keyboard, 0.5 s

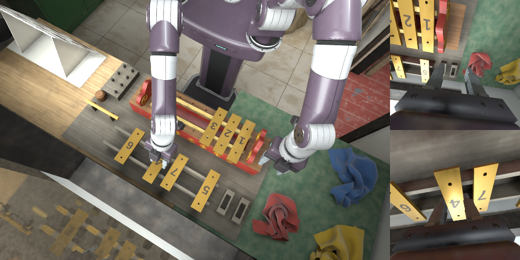R -87 804 185, -13 96 -24, 87 0 -50, 40. L 263 670 145, -5 100 -8, 87 1 -49, 50. Base. Camera 1675, 4 93 35, 100 -5 0

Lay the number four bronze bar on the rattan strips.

R> d50 r51 w60 x39
